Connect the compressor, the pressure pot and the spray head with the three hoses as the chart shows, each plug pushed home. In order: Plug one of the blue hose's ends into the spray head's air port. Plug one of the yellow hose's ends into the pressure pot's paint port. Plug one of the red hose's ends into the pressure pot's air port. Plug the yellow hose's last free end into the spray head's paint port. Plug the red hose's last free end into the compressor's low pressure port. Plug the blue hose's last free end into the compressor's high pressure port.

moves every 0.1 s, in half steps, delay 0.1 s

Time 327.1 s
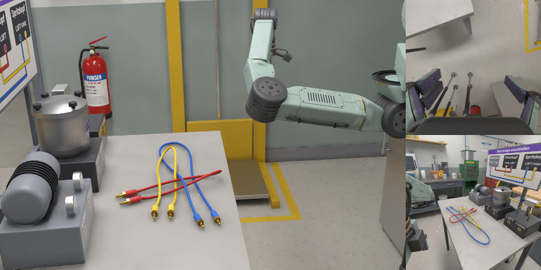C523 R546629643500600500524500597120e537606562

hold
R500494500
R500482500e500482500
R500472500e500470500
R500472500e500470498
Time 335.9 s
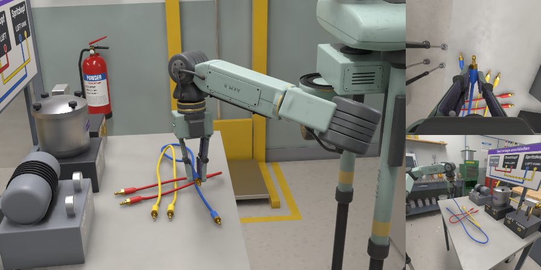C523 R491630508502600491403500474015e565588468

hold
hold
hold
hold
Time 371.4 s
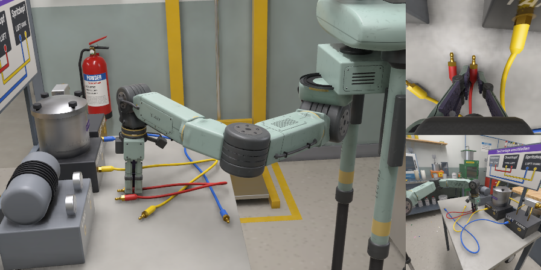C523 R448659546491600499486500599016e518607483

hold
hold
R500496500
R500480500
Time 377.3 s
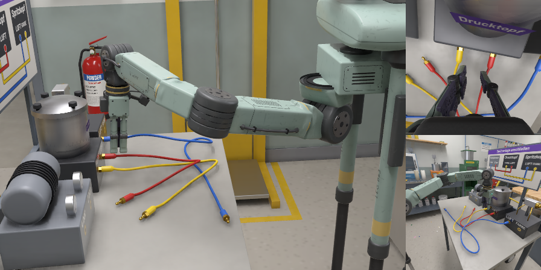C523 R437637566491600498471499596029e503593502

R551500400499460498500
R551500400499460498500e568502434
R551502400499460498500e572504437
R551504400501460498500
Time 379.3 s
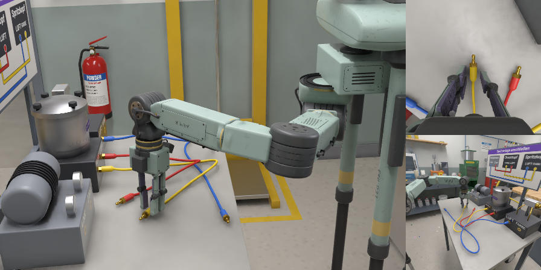C523 R462657518495600493417500556029e539602471

R500500500
hold
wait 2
R500500500500500500471
hold
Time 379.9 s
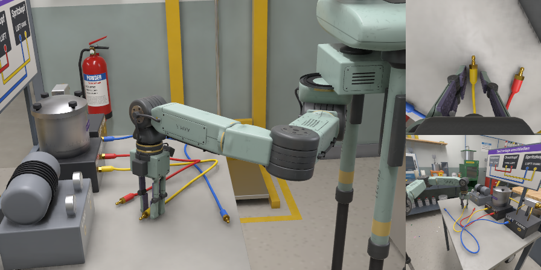C523 R462659517495600493417500556029e540603471

hold
hold
hold
hold
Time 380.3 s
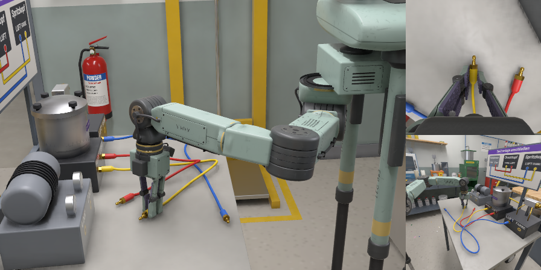C523 R462659517495600493417500556015e540603471

hold
hold
R500488500
R500468500500502500500
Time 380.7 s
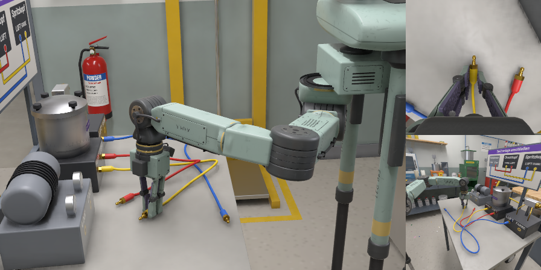C523 R462659517495600493417500556015e540603471

R500442500500506500500
R500424500500508500500
R499414504500510500500
R496416513498512499500
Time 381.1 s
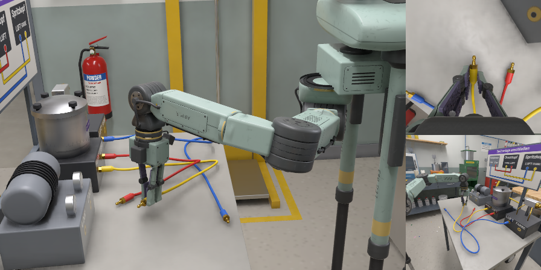C523 R462648517495600493419500559015e540598472

R495426519498512499500
R495444519500510500500
R496466513
R498486508500502500500
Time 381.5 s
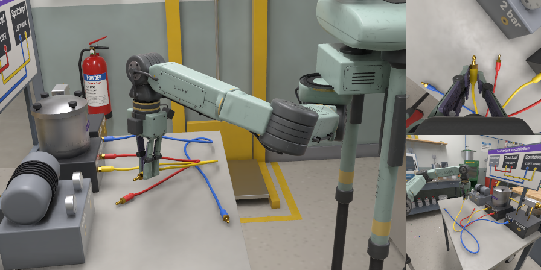C523 R461633521494600493424500565015e538591475

hold
R500500500
hold
hold
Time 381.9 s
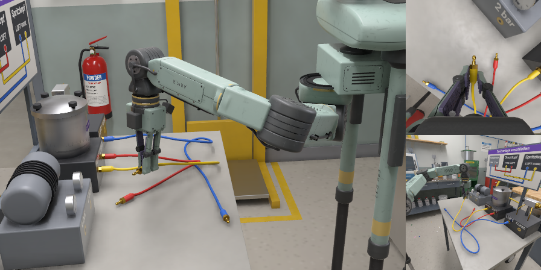C523 R461631522494600493425500566015e537590475

hold
hold
R492498527500506500500
R484494558500514500500
R478492587500520500500
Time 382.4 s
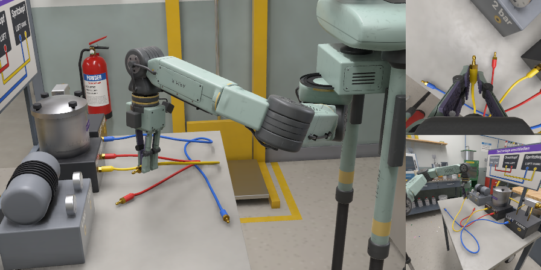C523 R460631525494600493427500568015e536590476

R474490599499522502500
R473490603499524502500
R472490606499524502500
R472492608499524502500
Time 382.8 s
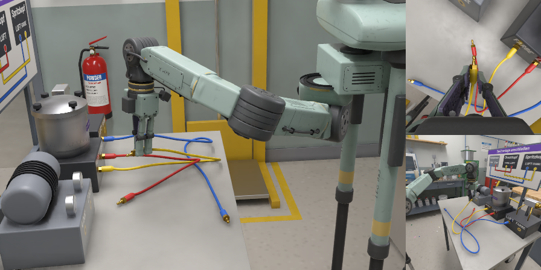C523 R455629545492599494439500579015e523587485

R472492608499524502500
R472492606501524502500
R474492609501524502500
R474494607501522502500
